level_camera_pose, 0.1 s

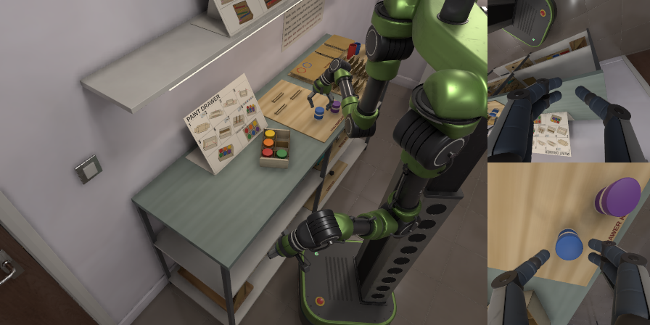R 368 1112 1409, 5 100 -2, 98 -5 -21, 58, tips 0 -38 145, 12 37 147, -12 37 147. L 102 986 534, -12 92 36, -90 5 -43, 20, tips 0 19 145, 12 -18 147, -12 -18 147. Base. Camera 2062, -1 74 68, 100 2 0
R592778602505600498598495479058t500500500i500500500m500500500 L526747383488592536410505457020t500500500i500500500m500500500 B500500500

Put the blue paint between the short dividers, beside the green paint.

R592779602505600499598495479058t500502500i500498500m500498500 L526746384488592536410505457020t500501500i500500501
